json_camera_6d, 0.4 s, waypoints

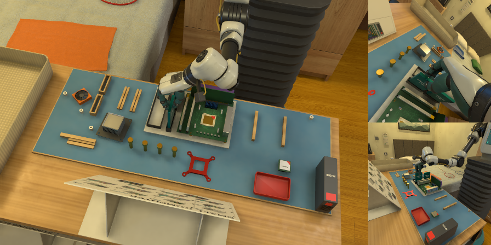R -43 -58 1230, -6 54 84, -99 -12 1, 5, tips 15 35 125, 24 55 126, 6 53 125, -11 43 56, -22 42 51. Base. Camera 1113, 5 -55 -83
{"arm": {"position": [-0.043, -0.058, 1.230], "rotation": [-0.102, 0.832, -0.546, -0.993, -0.116, 0.009], "gripper": 0.005, "thumb": [0.015, 0.035, 0.125], "index": [0.024, 0.055, 0.126], "middle": [0.006, 0.053, 0.125], "ring": [-0.011, 0.043, 0.056], "little": [-0.022, 0.042, 0.051]}, "base": [0.000, 0.000, 0.000]}

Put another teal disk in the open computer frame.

{"arm": {"position": [-0.044, -0.052, 1.238], "rotation": [-0.102, 0.831, -0.546, -0.993, -0.116, 0.008], "gripper": 0.000, "thumb": [0.015, 0.047, 0.122], "index": [0.023, 0.050, 0.124], "middle": [0.006, 0.046, 0.122], "ring": [-0.011, 0.043, 0.056], "little": [-0.022, 0.042, 0.052]}, "base": [-0.001, 0.000, 0.000]}
